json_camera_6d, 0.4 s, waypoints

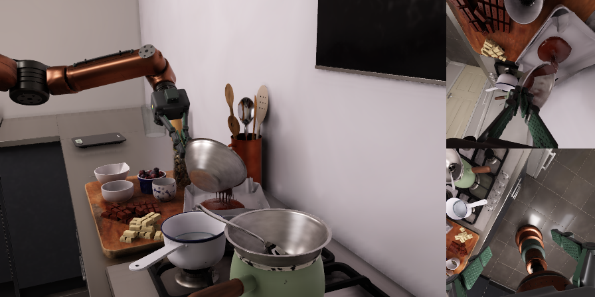R -359 -60 529, 2 96 27, -39 25 -89, 138. L -97 1 1094, 31 79 -53, 94 -15 32, 5. Camera 1388, -2 -96 -27
{"right": {"position": [-0.359, -0.060, 0.529], "rotation": [0.921, 0.086, -0.379, -0.388, 0.255, -0.886], "gripper": 0.138}, "left": {"position": [-0.097, 0.001, 1.094], "rotation": [-0.169, 0.597, 0.784, 0.937, -0.150, 0.316], "gripper": 0.005}}

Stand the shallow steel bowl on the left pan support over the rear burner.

{"right": {"position": [-0.359, -0.060, 0.529], "rotation": [0.921, 0.085, -0.379, -0.388, 0.255, -0.886], "gripper": 0.138}, "left": {"position": [-0.083, -0.009, 1.102], "rotation": [-0.313, 0.719, 0.620, 0.871, -0.042, 0.489], "gripper": 0.000}}
